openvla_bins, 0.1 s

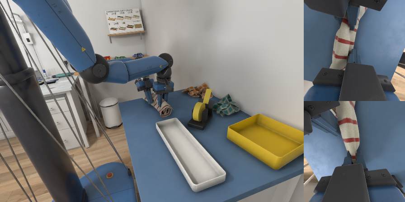R 54 13 806, -2 86 51, 93 -17 31, 16. L -9 4 869, 27 96 3, -89 26 -37, 0. Base. Camera 397, -10 -90 -42

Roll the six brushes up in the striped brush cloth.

128 128 128 128 128 128 23 128 126 127 128 128 128 0 128 128 128
